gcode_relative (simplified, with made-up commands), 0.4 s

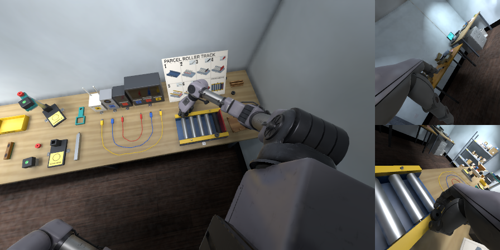R 404 -412 78, 0 -2 -100, 42 91 -1, 33, tips 15 23 125, 23 71 126, 5 71 126, -11 40 66, -27 37 59. L 436 495 296, -26 37 -89, 11 -91 -41, 96, tips 15 12 123, 26 -105 124, 5 -106 125, -16 -106 122, -40 -102 103. Base. Head -60 68. Camera 188 -49 924, 19 -32 -93, -87 -50 0

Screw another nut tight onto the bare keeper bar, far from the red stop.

T1 G91 G1 X0.1 Y-1.6 Z0.0 A0.5 B-0.3 C46.5 S33.0
